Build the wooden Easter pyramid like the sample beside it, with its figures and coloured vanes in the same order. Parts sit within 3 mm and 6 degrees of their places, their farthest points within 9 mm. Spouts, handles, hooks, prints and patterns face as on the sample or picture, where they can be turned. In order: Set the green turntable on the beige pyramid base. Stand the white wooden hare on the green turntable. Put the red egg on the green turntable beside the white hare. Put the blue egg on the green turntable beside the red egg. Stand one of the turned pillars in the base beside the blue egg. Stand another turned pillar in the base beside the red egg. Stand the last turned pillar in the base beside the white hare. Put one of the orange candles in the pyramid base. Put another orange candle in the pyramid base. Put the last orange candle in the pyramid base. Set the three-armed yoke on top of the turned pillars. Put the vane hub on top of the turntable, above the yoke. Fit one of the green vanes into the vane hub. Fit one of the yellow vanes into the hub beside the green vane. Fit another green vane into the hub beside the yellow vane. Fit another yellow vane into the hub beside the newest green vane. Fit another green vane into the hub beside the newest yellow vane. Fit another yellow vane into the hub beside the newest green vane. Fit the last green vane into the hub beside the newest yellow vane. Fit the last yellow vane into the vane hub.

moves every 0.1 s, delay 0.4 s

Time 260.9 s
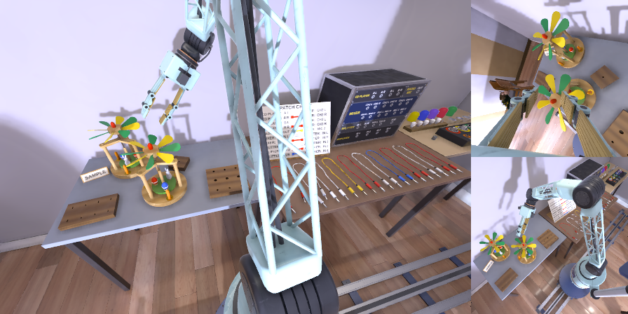C539 R419590423437574477566567533064e501459348

R483541497499512496500
R481528498500504497500
R485518501
R491508500
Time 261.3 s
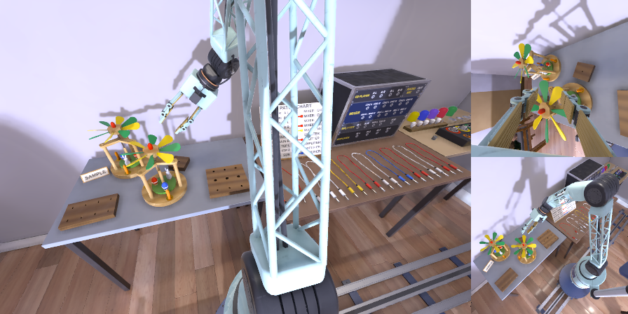C539 R427607426431572506572569493064e503458345

R495505501
hold
hold
hold
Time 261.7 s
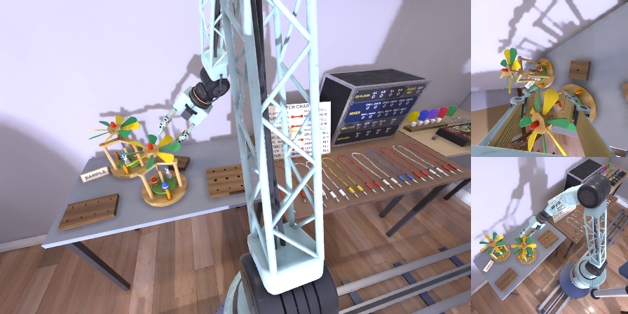C539 R421617426433574511573567488064e498460349

hold
hold
hold
hold
R500498499
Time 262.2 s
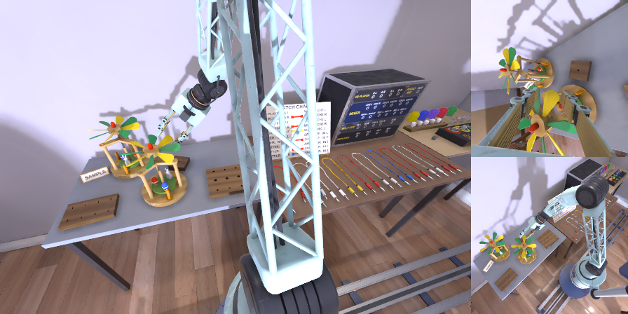C539 R420618426434574511573567488064e497461350

R500496499
R500495499
R499496500
R499496500
R500496500
R500497500
R500497500
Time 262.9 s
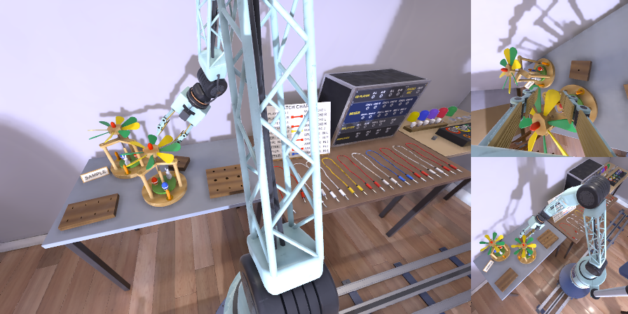C539 R420617425434574511573567488064e498460348

hold
hold
hold
R501501500
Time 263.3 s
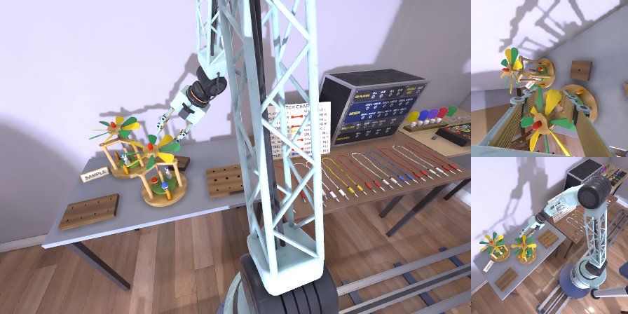C539 R420615425434574511573567488064e498459347

R502502500
R502502500
R502502499
R503503499
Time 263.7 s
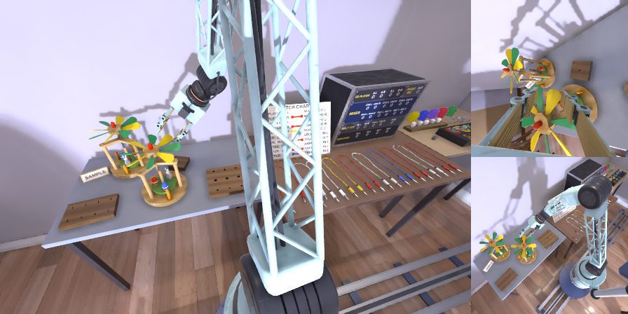C539 R420615425434574511573567488064e498459347

R504502500
R505498500
R510490499
R517482498500501499500
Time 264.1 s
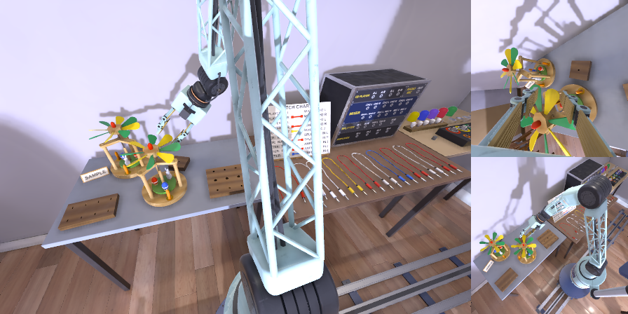C539 R421616425434574511573567488064e498459348

R527474498503504497500
R533472494506508495500
R533480479506512494500
R529493465503515495500
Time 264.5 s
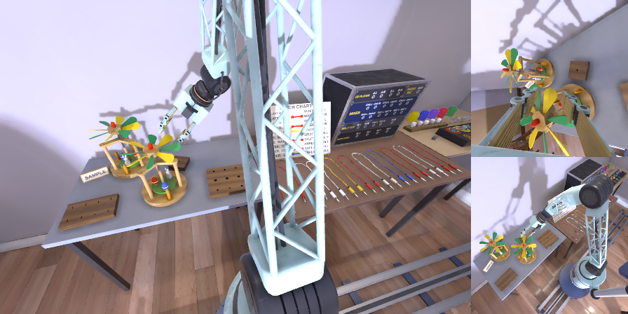C539 R425612425434574511573567488064e501457344

R515510458497516497500
R500522461492515500500
R484530477492510500500
R479530492495504500500
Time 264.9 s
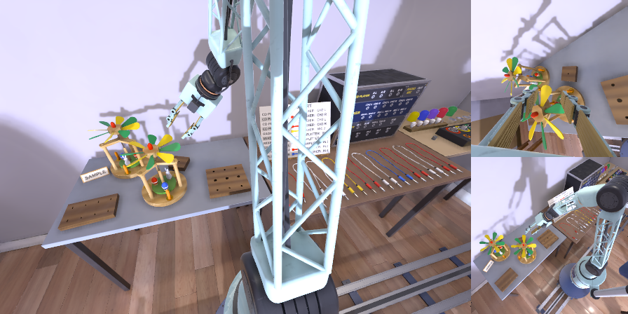C539 R438604417441577526574564481064e508449322

R481525503
R488518504
R493509503
R496505503
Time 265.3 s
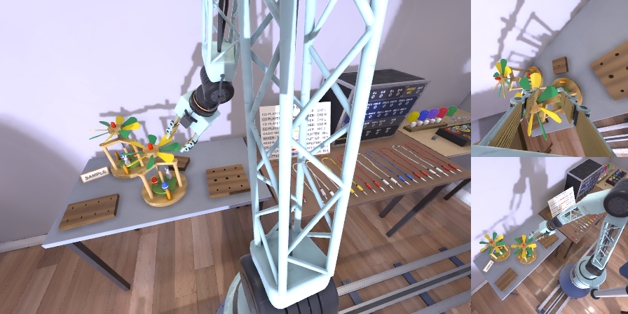C539 R434614407445578529570562464064e504449322

R499501501
hold
hold
hold
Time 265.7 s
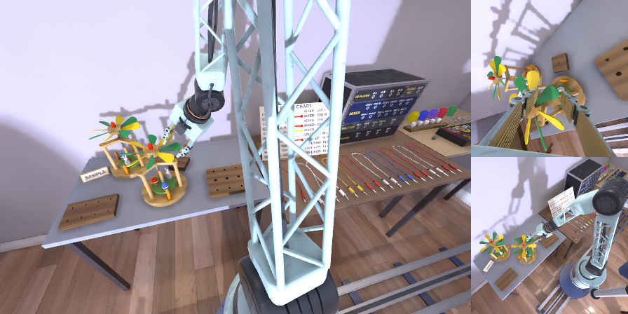C539 R431619408445579528570561464064e500452328

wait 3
R500498501
R500496502
R500495502
R500495502
R500495502
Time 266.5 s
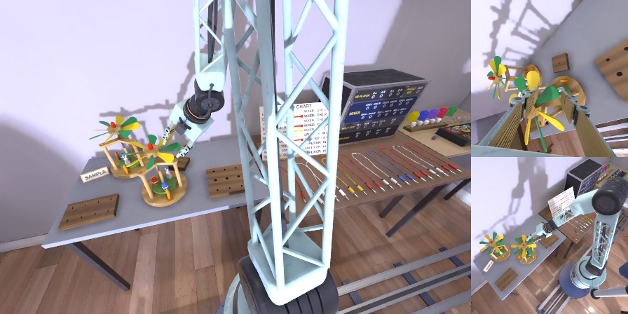C539 R431619408445579528570562464064e500452328

R500495501
R500496501
R500497501
hold
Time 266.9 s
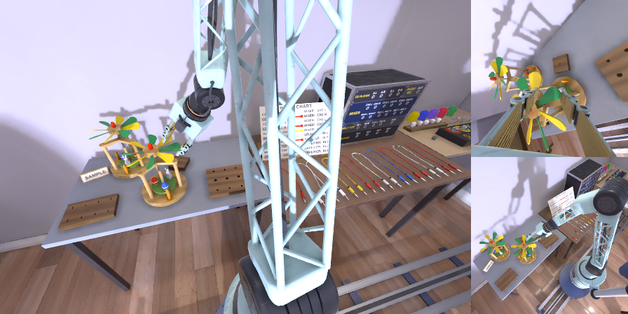C539 R431617409445579528570562464064e501451327

hold
hold
R501501500
hold
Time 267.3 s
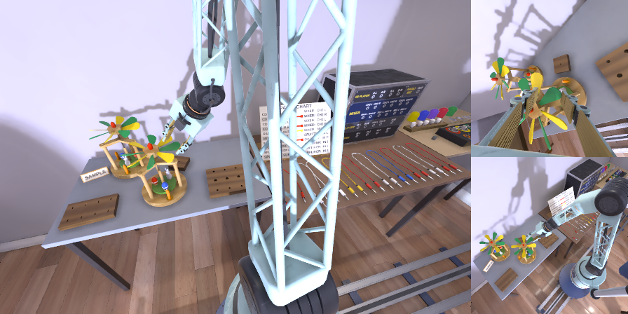C539 R431616410445579528570562464064e501451326

R502502499
R502502498
R503502498
R503501498
R505498498
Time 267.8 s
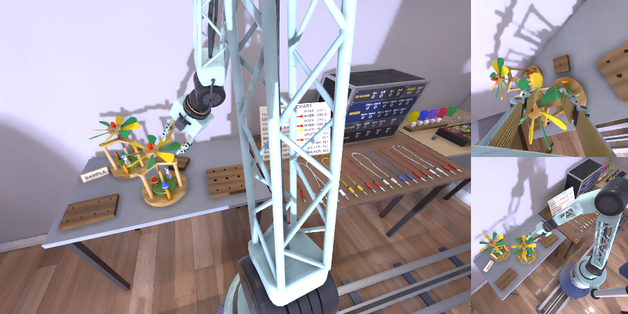C539 R431616410445579528570562464064e501451326

R508491496
R511485494500499499500
R512484492501494496500
R511486492503489492500
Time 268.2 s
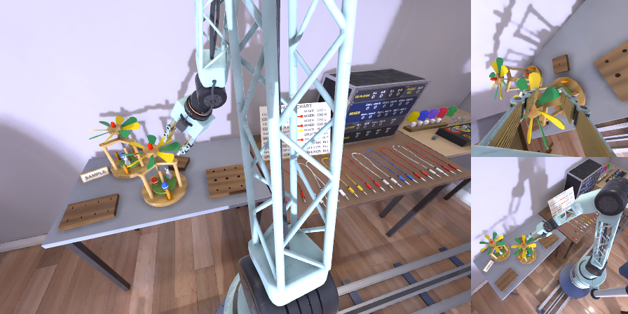C539 R432617409445579528570562464064e502451326

R510489491504485489500
R506490490505483487500
R504493490505482486500
R502494489506481485500
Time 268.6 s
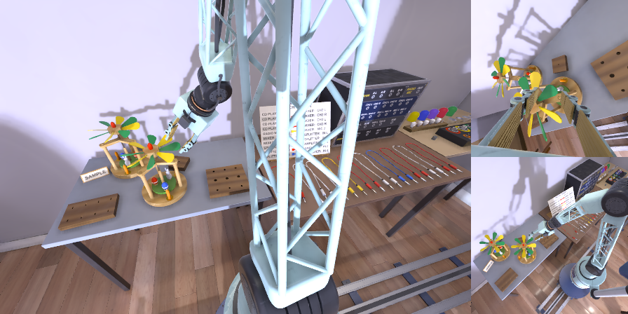C539 R437611406446580526574560469064e506448317

R501495488506479485500
R499495487507478484500
R499495486508477484500
R498496485509477483500
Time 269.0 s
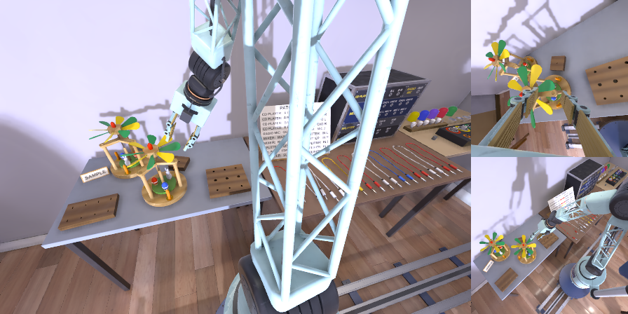C539 R439608403454586521587549490064e507447311

R497497486509477483500
R495499486510477483500
R495499486510477483500
R494501487510478484500
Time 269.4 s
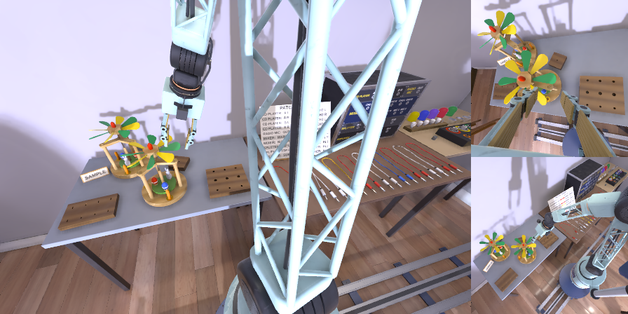C539 R439605396470593519593524527064e506445304

R493502489510479484500
R493504490511480484500
R492505492511480483500
R492507493511479483500
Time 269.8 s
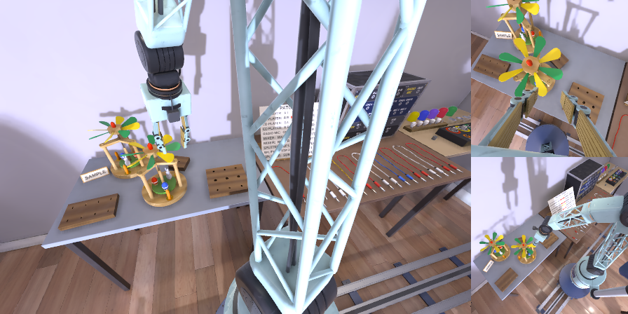C539 R437604391486595526581496558064e504445299

R491509496511479482500
R491512499512478481500
R490515502512479481500
R492519507510484485500
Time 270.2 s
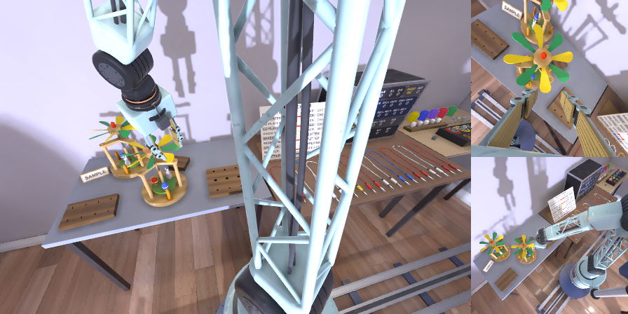C539 R434606387499592539557468576064e497446298

R494521512506490491500
R499519513503495496500
R501514510
R501508506
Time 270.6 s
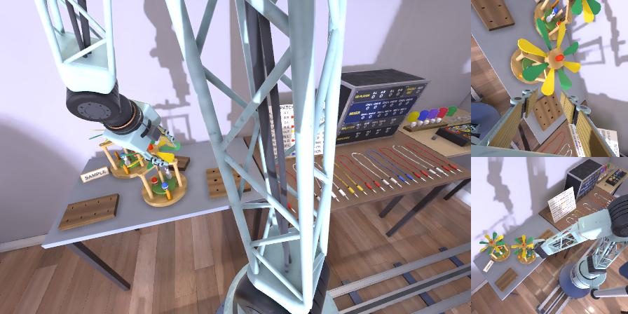C539 R430611386508583556520444580064e483449302

R501504503
hold
hold
hold
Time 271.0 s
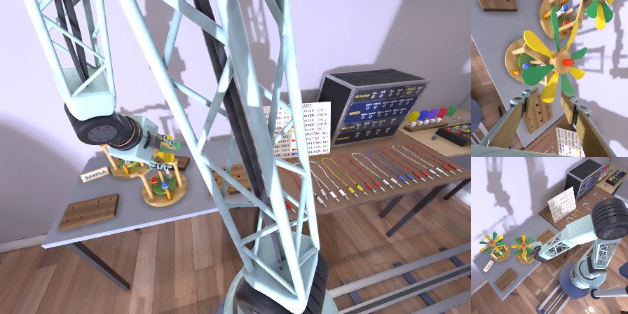C539 R429618391510580560512439579064e476451307

R500500500
hold
hold
hold
R500498501
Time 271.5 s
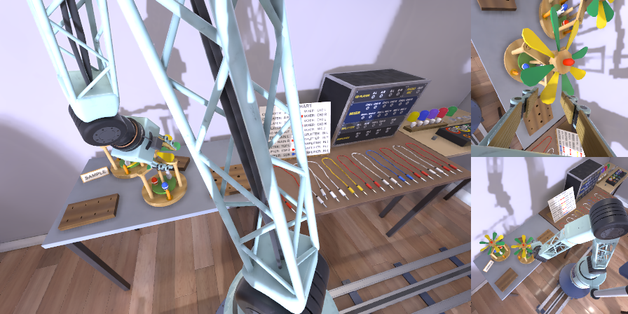C539 R430619391509580560512440579064e475452308

R501495502
R502494502
R502494502
R501494502
R501495502
R501496501
R501497501
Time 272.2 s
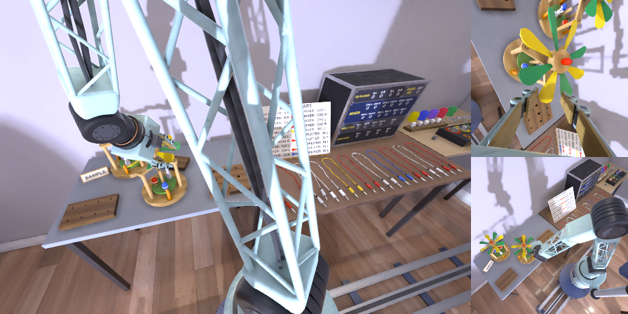C539 R430618392509580560512440579064e477451307

hold
hold
hold
hold
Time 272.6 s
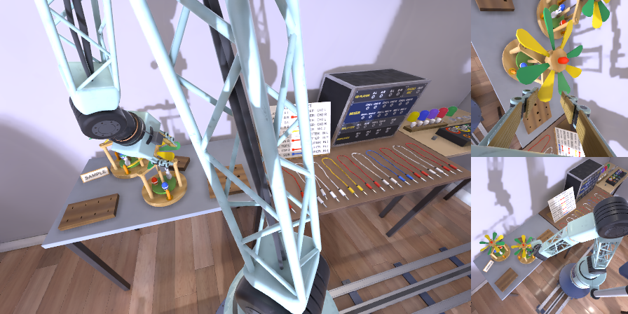C539 R431616393509580559512440579064e479450306

hold
R500499500
R500498500
hold
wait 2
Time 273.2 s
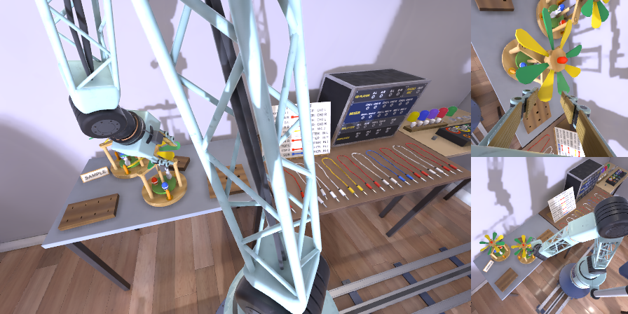C539 R431615393509580560512440579064e479450306

hold
R500501499
hold
R499502498
R499502497
R499502496
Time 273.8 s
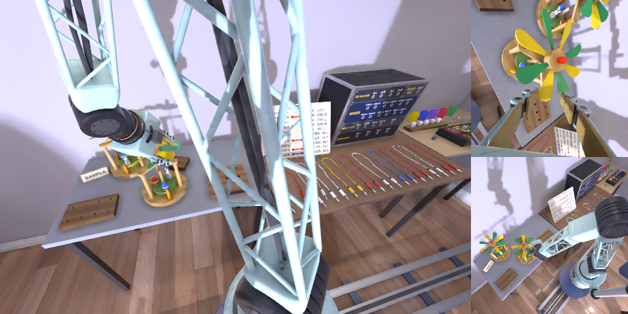C539 R431615393509580560512440579064e479450306

R500501496
R500498496
R499492493
R500484488499501500500
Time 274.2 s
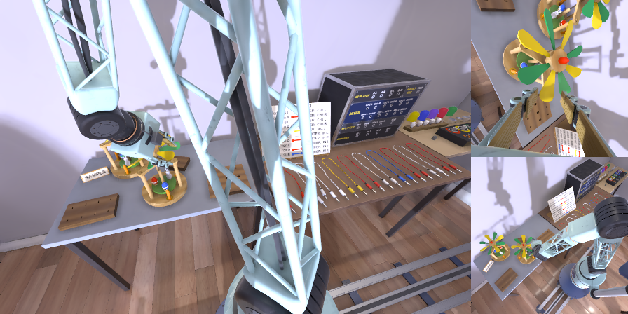C539 R430615391509580560512440579064e479450306

R505478482498508503500
R510475477496516506500
R507475476494525508500
R501477478492532510476
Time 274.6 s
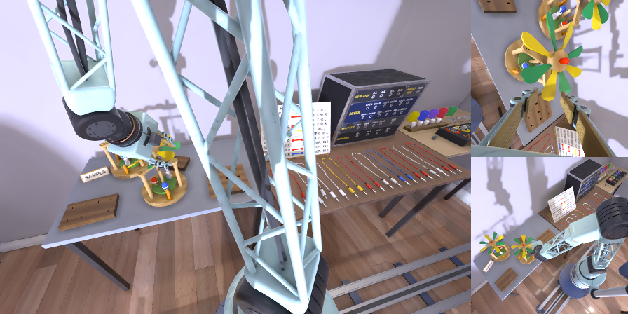C539 R430612388509580560512440579064e482449302

R489481482491536511500
R481484485491537511500
R472489491492537511500
R469493495493536512500
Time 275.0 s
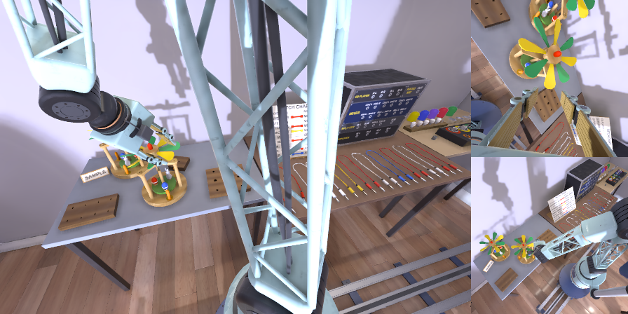C539 R433602379517585550544448573063e491446296

R468499500493536513500
R468503502493536513500
R468507505493536514500
R469510506493536514500
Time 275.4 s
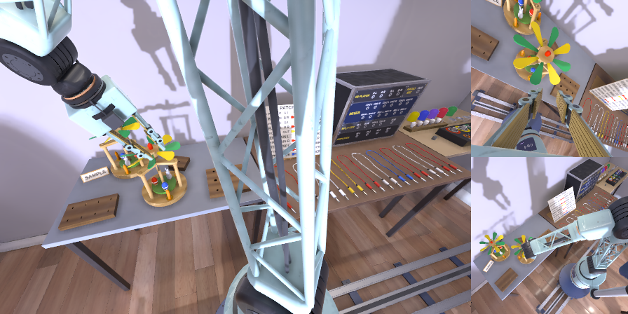C539 R423596374522593530583466544040e486448300

R471514508494536515500
R471519509494534515500
R476524508496526512500
R481529509497516509500
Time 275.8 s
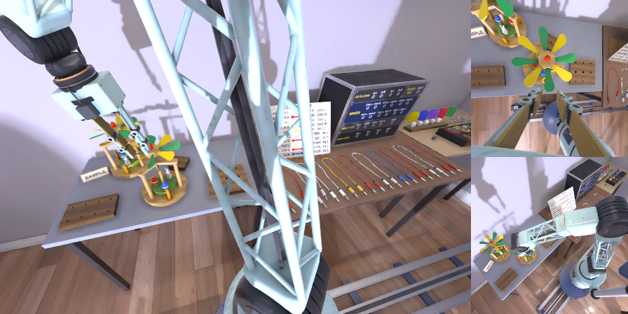C539 R410598375515598510599485498040e478451309

R489527505499508505500
R497520503
R500512500
hold
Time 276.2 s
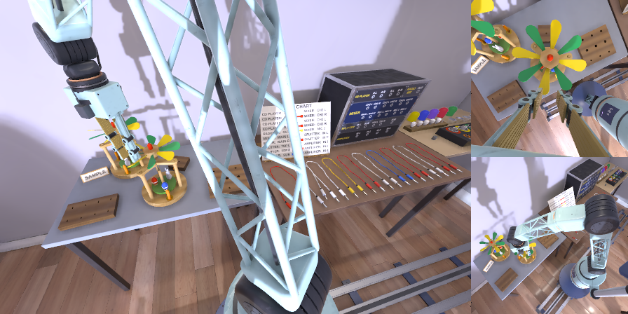C539 R399608379502600500592498462040e472455318

R500502500
hold
hold
hold
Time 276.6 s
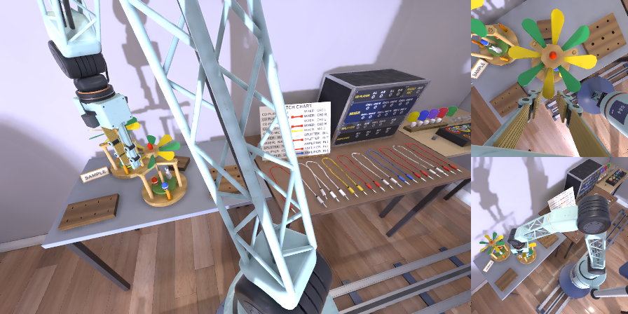C539 R399614379501600500591499459040e470456320

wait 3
R499500501
R497500501
R496500502
R496500501
R496500502
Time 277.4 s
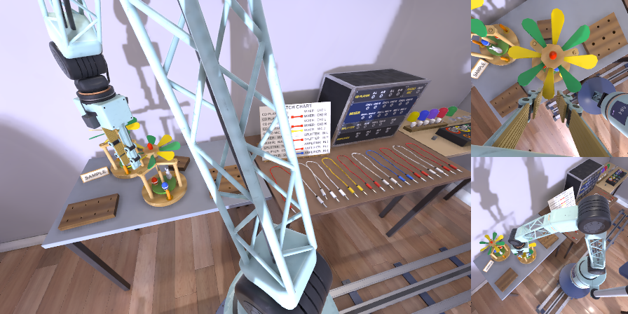C539 R399614379500600500591500459040e470456320

R496501501
R496501502
R496500501
R497499501
